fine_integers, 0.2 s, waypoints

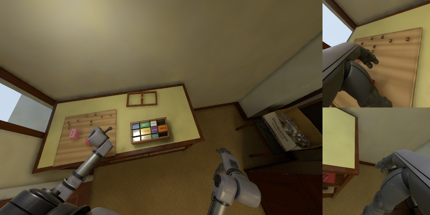R 350 -270 1103, 0 0 -100, 100 0 0, 96, tips 15 -12 123, 26 105 124, 5 106 125, -16 106 122, -40 102 103. L 271 495 979, 1 -1 -100, -28 -96 0, 82, tips 15 2 124, 25 -95 126, 5 -95 125, -11 -40 66, -27 -38 60. Base. Camera 221 22 1783, 44 16 -88, 34 -94 0
34990,-26999,110276,-22192,-22203,-6,9600,1503,-1202,12307,2592,10544,12443,500,10621,12530,-1610,10620,12174,-3973,10203,10318,27076,49550,97873,31040,-4444,173,8221,1523,198,12441,2492,-9530,12574,500,-9515,12546,-1130,-4003,6599,-2707,-3773,5962,0,0,0

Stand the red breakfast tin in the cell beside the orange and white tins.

34997,-26999,110279,-22234,-22188,22,9600,1500,-1194,12310,2591,10539,12445,500,10616,12531,-1610,10615,12175,-3972,10200,10320,24306,53430,97496,31422,-50,-9,8192,1537,121,12442,2496,-9459,12570,500,-9451,12544,-1133,-3969,6596,-2732,-3768,5971,0,1,0
